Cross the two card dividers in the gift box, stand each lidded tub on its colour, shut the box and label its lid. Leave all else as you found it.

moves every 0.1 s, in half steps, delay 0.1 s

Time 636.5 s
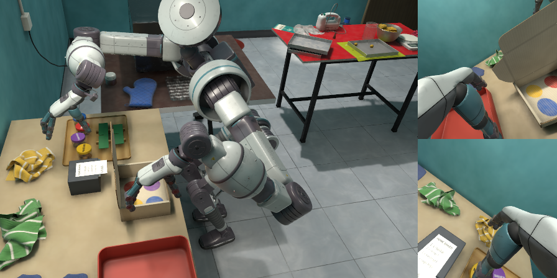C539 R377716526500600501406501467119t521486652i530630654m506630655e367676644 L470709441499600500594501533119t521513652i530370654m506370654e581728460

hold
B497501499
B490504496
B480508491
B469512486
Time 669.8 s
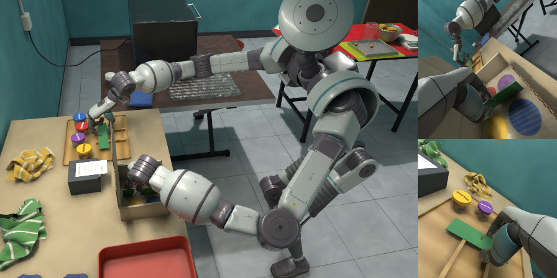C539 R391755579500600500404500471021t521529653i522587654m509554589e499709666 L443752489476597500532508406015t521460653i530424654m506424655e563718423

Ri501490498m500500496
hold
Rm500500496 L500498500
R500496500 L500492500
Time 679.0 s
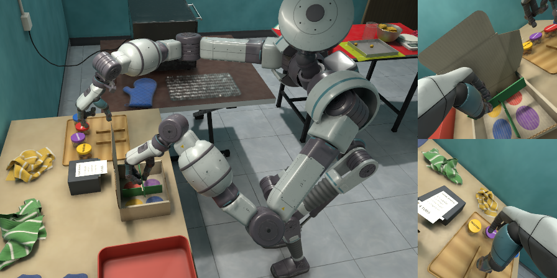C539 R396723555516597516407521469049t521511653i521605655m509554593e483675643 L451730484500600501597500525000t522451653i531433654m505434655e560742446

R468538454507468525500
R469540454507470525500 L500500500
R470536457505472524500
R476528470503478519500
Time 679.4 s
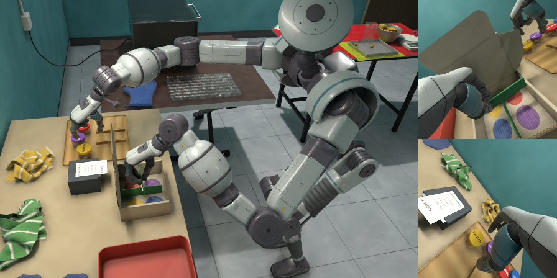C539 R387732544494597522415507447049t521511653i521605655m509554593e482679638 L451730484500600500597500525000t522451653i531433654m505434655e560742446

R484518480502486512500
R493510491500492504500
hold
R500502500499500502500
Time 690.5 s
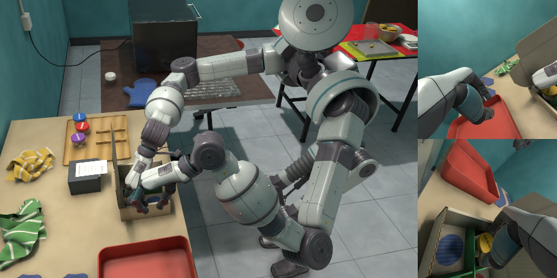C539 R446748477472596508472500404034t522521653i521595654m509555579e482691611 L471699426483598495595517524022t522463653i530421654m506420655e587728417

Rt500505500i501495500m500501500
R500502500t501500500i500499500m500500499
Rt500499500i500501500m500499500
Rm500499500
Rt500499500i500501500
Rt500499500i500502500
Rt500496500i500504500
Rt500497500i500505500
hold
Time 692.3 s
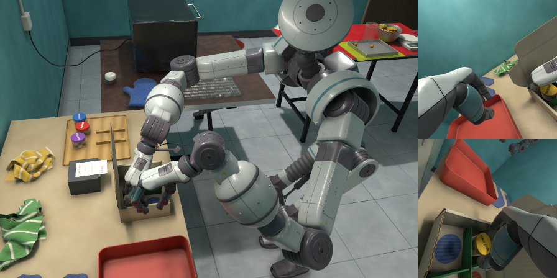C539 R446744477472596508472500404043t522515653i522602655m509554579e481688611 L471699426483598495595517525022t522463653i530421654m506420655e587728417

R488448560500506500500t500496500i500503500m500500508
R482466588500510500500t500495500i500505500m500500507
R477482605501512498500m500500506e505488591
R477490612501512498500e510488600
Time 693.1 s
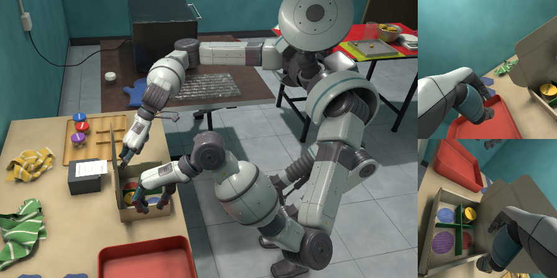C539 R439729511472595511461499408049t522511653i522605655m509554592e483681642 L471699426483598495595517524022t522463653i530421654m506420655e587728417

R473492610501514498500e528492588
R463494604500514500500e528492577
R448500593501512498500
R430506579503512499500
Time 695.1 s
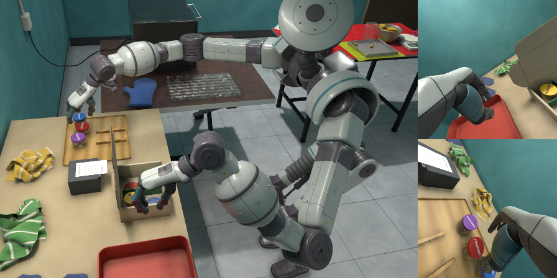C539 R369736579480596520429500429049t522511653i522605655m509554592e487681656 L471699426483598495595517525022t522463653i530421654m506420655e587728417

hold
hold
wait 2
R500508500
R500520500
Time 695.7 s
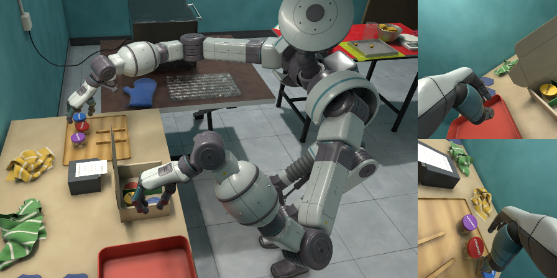C539 R370736578479596521429500429049t522511653i522605655m509554592e487681656 L471699426483598495595517525022t522463653i530421654m506420655e587728417

R499534502
R497540501e500512496
R497540501e500510496
R500534500t500503500i500498500
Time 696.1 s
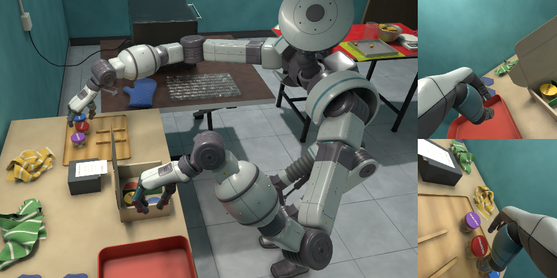C539 R369742579479596521429500429049t522511653i522605655m509554592e488684656 L471699426483598495595517525022t522463653i530421654m506420655e587728417

R503526499t500506500i500495500
R501518498
Rt500505500i500495500
Rt500504500i500495500
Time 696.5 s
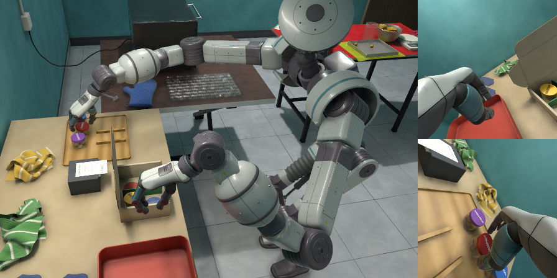C539 R370747579479596521429500429042t522515653i522601655m509554592e488686655 L471699426483598495595517525022t522463653i530421654m506420655e587728417

Rt500504500i500495500
Ri500495500
Rt500504500i500495500
Rt500502500i500498500
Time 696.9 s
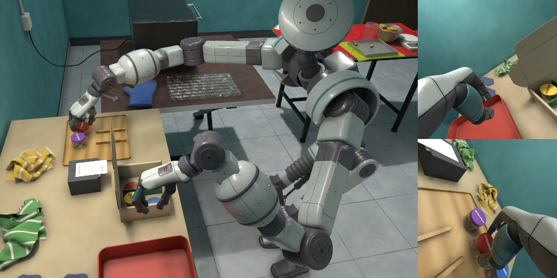C539 R369748579479596521429500429036t522519653i522596655m509554592e488686655 L471699426483598495595517525022t522463653i530421654m506420655e587728417

Rt500505499i500495499m500500498
Rt501509499i501492499m500499496
hold
Rt500510499i501490499m500500496
Rm500500496
Rm500500496
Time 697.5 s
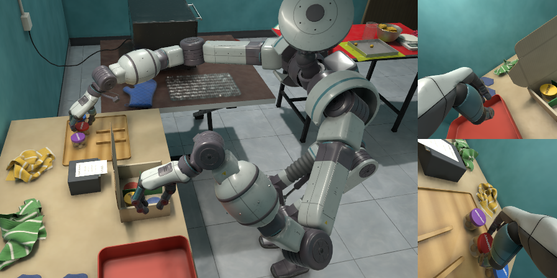C539 R369748579479596521429500429034t522520653i522595654m509553588e488686655 L471699426483598495595517525022t522463653i530421654m506420655e587728417

R500498500i501491499m500500496
R500492500
R500478500t501510499m500500496
R502454501
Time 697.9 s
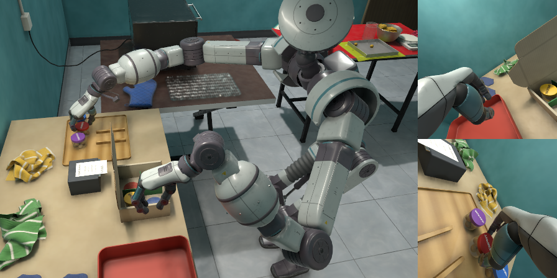C539 R369747579479596521429500429034t521520653i521595654m509554583e488686655 L471699426483598495595517525022t522463653i530421654m506420655e587728417

R504432500
R517422492500498500500m500502498
R533428479500496500500e503466519
R557450463500492500500e508474527
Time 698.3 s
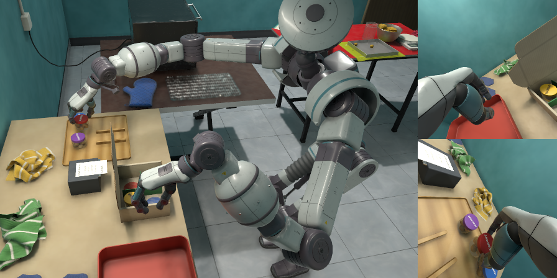C539 R371735578479596521430500429034t521520653i521595654m509554580e488681657 L471699426483598495595517525022t522463653i530421654m506420655e587728417

R578474450501490498500e510486528
R591492443501488498500e511500526
R595496440501488498500e511500524
R596498437498488499500e509502519
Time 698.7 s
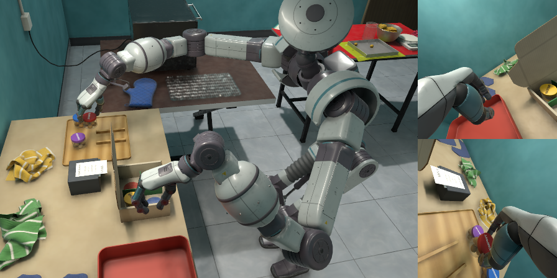C539 R385728569477595520434500424035t521520653i521595654m509555579e490678663 L471699426483599495595517524022t522463653i530421654m506420655e587728417

R597498439498488499500e508502517
R598498437499488497500e506502511
R598498437501488498500e501502503
R596500437501486498500e499502497
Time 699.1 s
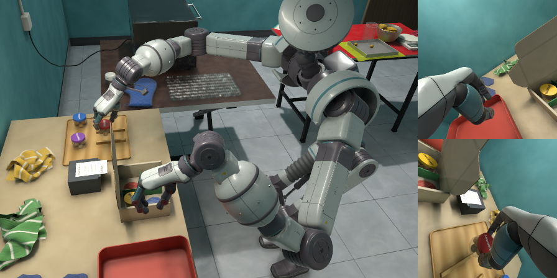C539 R405728557475595517441499419035t521520653i521595654m509555579e491678666 L471699426483598495595517524022t522463653i530421654m506420655e587728417

R596498437501486498500e497502492
R591498434499488497500e494504484
R586498430499488497500e489504476
R569500419501488498500e481504457
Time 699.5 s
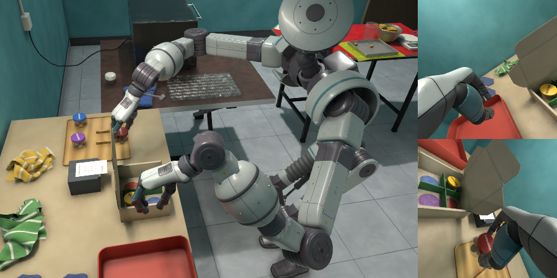C539 R424727543474595515449500414035t521520653i521595654m509555579e491679665 L471699426483599495595517525022t522463653i530421654m506420655e587728417

R551500406500488500500e475504437
R536502396501488498500e471504420
R526504392501488498500e471504414
R520502391498488499500e475504411
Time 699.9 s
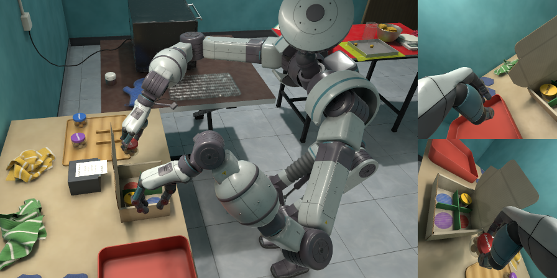C539 R436727525474596513456500410035t521520653i521595654m509555579e486680653 L471699426484599495595517525022t522463653i530421654m506420655e587728417

R519504399498488499500e479504415
R515502424500490500500
R510502450499494502500
R505500478
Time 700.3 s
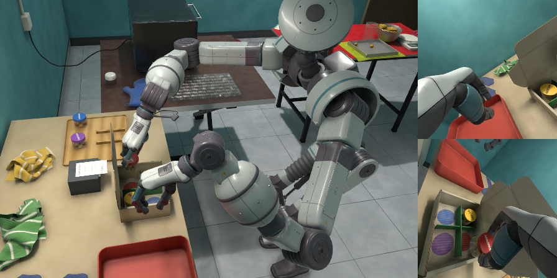C539 R440728505473596511463501407035t521520653i521595654m509555579e482680636 L471699426484599495595517525022t522463653i530421654m506420655e587728417

R502500494
hold
hold
hold
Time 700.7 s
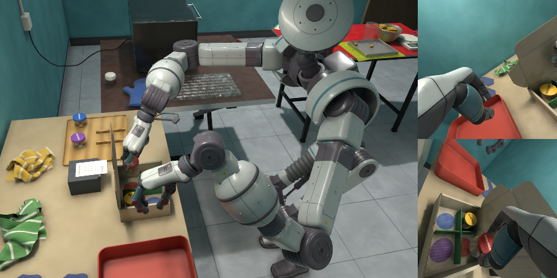C539 R441728502472596510464500407035t521520653i521595654m509555579e481681634 L471699426483598495595517524022t522463653i530421654m506420655e587728417

hold
hold
R497506497
R494514493
R493530491
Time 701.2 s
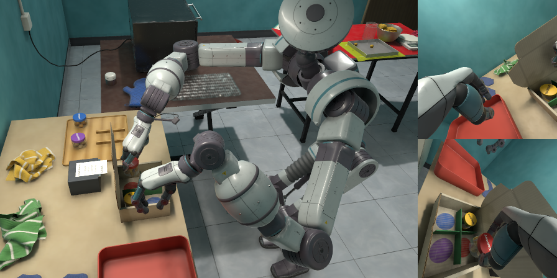C539 R440729502472596510464500407035t521520653i521595654m509555579e481681634 L471699426483598495595517525022t522463653i530421654m506420655e587728417

R494542489
R497554492e502524490
R497558497e503524497
R500554500
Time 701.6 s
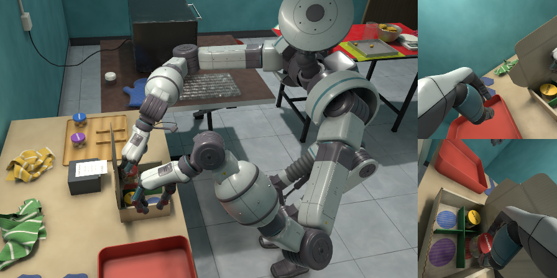C539 R439738500473596511464500407035t521520653i521595654m509555579e482685632 L471699426483598495595517525022t522463653i530421654m506420655e587728417

R500546500
R500534500
R500526500
R500514500
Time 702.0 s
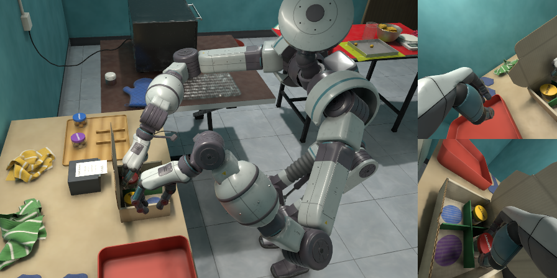C539 R439747500472596510464500407035t521520653i521595654m509555579e483690631 L471699426483598495595517525022t522463653i530421654m506420655e587728417

R500510500
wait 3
Rt500505500i500495500
Rt501500500i500500501
Rt500499500i500501500
hold
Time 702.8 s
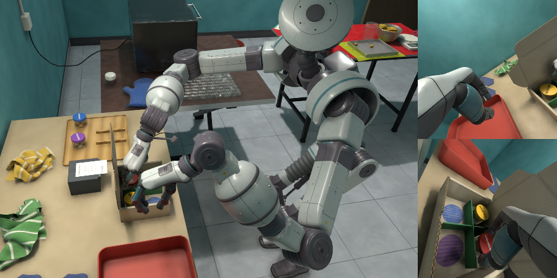C539 R439748500472596510464500407037t521519653i521596655m509555579e483691631 L472699426483598495595517525022t522463653i530421654m506420655e587728417

Rt500499500i500501499
Rt500499500i500501500
Rt500496500i500504500
Ri500503500
Rt500498500m500499503
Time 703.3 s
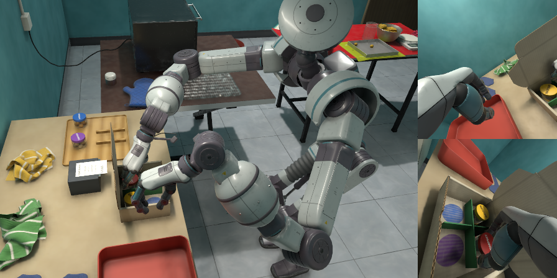C539 R439749500472596510464500407041t521516653i521599654m509555579e483691631 L471699426483598495595517525022t522463653i530421654m506420655e587728417

Rm500500507
Rm500500507
Rm500500508
R500496500m500500507
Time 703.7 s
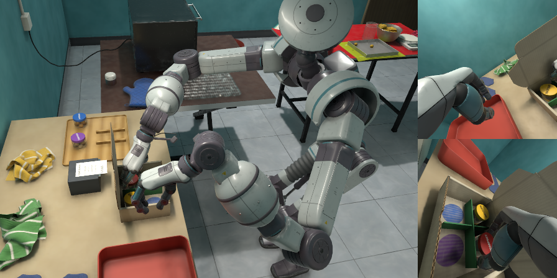C539 R439749500472596510464500407043t521515653i521600654m509555586e483691631 L471699426483598495595517525022t522463653i530421654m506420655e587728417

R500490500m500499506
R500474500
R502454501e495470502
R501436509
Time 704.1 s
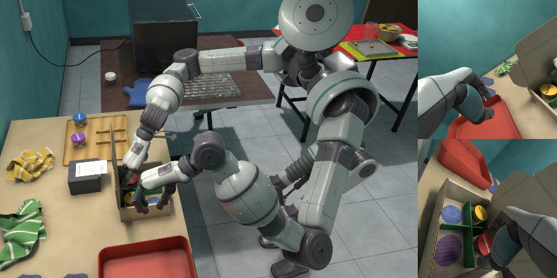C539 R439745500472596510464500407042t521515653i521600654m509554593e483690631 L471699426483598495595517525022t522463653i530421654m506420655e587728417

R496428524499502497500
R492440551500506496500t500497500i500504500
R487456577497510497500t500496500i500506500
R485476598498512495500t500496500i500505500e518486586
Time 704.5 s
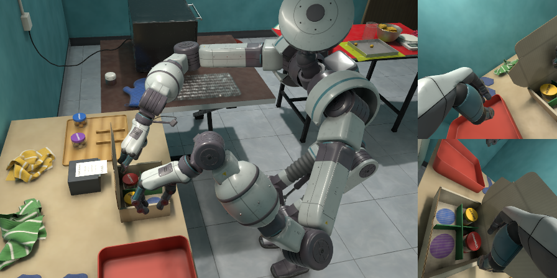C539 R438732507474596511462500408044t521514653i521602654m509554593e482683636 L472699426483598495595517525022t522463653i530421654m506420655e587728417

R483484606496512494500e524488593
R479484606496512494500e527488590
R475488605496512494500e530492584
R460492598498512495500e528492573
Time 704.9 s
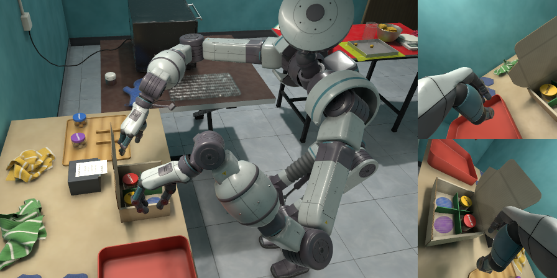C539 R435729525477597510455498411049t521511653i521605654m509554593e487681654 L471699426483598495595517524022t522463653i530421654m506420655e587728417

R445500588498512495500e524498556
R430504579497514492500e517498537
R419510574497514492500e511498524
R413510572498512495500
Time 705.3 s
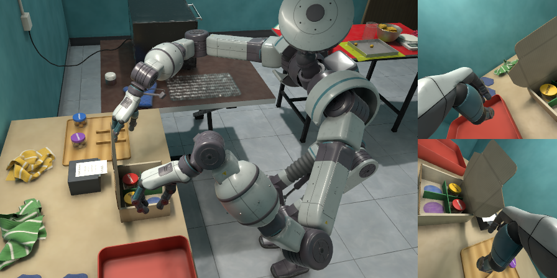C539 R423728546483598509446498416049t521511653i521605654m509554593e492680667 L472699426483598495595517524022t522463653i530421654m506420655e587728417

R412510569497512497500
R412510569495512496500
R414510570495514496500
R413510572497514497500e497498497
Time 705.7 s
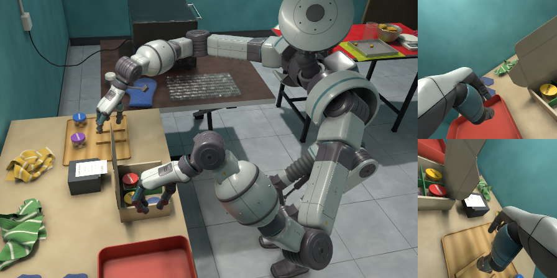C539 R405731560488599507439498421049t521511653i521605654m509554593e493681669 L471699426483598495595517525022t522463653i530421654m506420655e587728417

R414510570497512497500e493494491
R412508569497512497500
R414510570497512497500
R414512570497514497500
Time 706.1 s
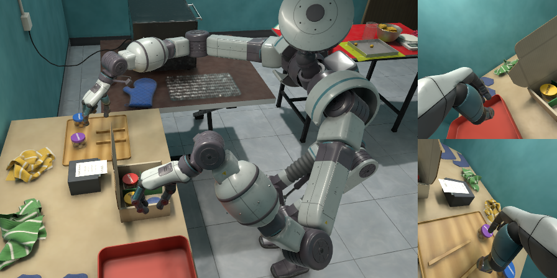C539 R387733574492600506432499427049t521511653i521605654m509554593e492681668 L471699426483598495595517525022t522463653i530421654m506420655e587728417

R414512570497514497500
R415512568497512497500
R419510568497512497500e477496451
R434508554499510497500e481492453
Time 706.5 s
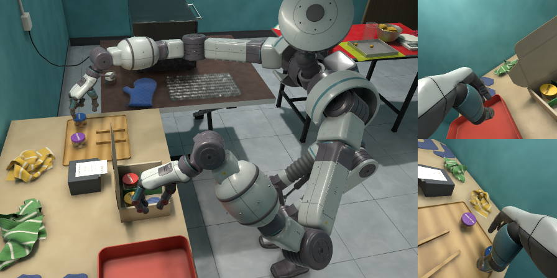C539 R370735589497600503426500433049t521511653i521605654m509554593e489683660 L471699426483598495595517525022t522463653i530421654m506420655e587728417

R451504538500508500500e482494460
R471502522500506500500e491496475
R487500510
hold
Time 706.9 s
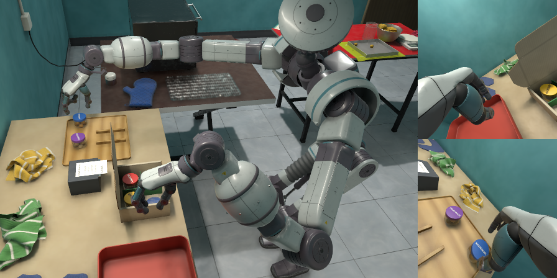C539 R361736596499600502422500437049t521511653i521605654m509554593e486681652 L471699426483598495595517525022t522463653i530421654m506420655e587728417

hold
hold
hold
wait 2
R500510500
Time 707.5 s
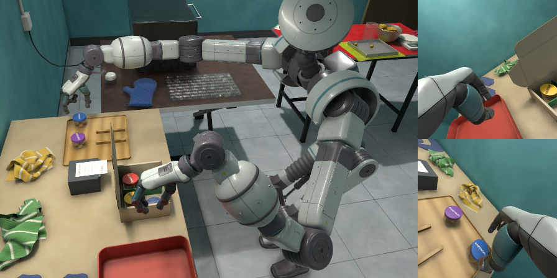C539 R361736596498600503422500437049t521511653i521605654m509554593e486681652 L471699426483598495595517525022t522463653i530421654m506420655e587728417

R499520502
R499532502
R499538502
R500540500
